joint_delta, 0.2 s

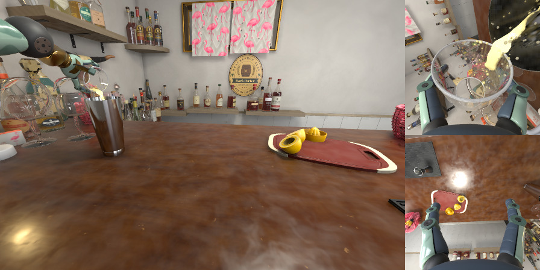R joints 149 10 -132 54 149 -107 -59, 390 -83 476, 0 0 -100, 0 100 0, 83, tips 0 -50 96, 0 49 97. L joints 64 61 -56 75 50 -37 8, 573 399 225, 89 11 -45, -46 29 -84, 61, tips 0 36 96, 0 -36 97. Torso joints 616. Camera 123 14 236, 93 12 -35, 13 -99 0

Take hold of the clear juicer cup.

L483507495526435532493486t500479498i500534493
